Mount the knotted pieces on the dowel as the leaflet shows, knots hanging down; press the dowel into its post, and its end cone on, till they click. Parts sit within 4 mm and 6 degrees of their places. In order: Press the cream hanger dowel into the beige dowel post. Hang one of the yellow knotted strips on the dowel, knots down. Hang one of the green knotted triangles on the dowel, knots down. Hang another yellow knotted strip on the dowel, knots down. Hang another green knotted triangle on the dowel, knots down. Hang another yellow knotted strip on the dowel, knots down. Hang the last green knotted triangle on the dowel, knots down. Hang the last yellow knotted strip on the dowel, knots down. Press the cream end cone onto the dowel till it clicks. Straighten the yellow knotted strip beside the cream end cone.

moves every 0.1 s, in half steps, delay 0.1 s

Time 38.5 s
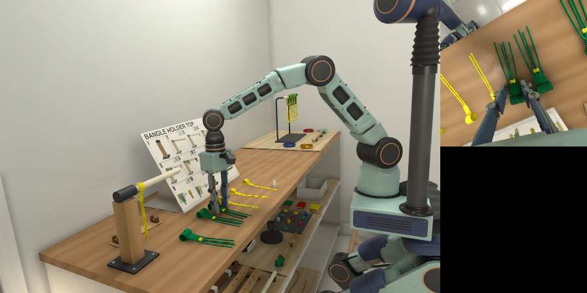C512 R493598495500600500436500424031e574497503

hold
hold
R500484500501500503500
R498456499504498506500
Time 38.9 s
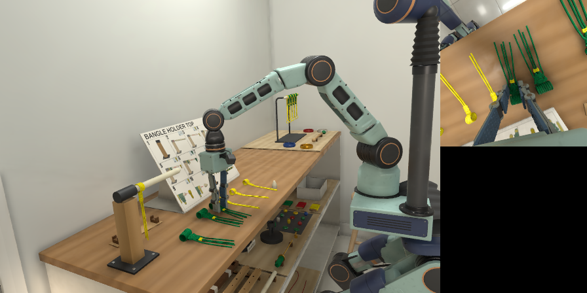C512 R493596495500600500435500424024e575496503

R496426498511498515500
R493410497522496531500
R490410498531494541500
R486418496534494544500
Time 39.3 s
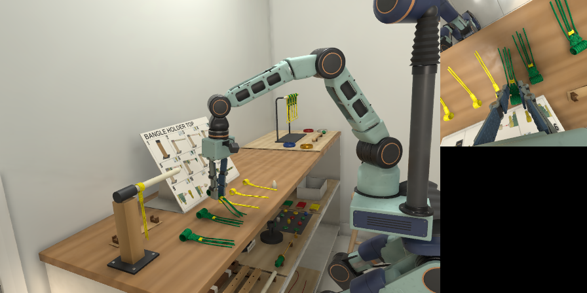C512 R492581495483598511438498422024e589488500

R483436495534494544500
R479456493531494545500
R475472492533494546500
R472482490533492546500
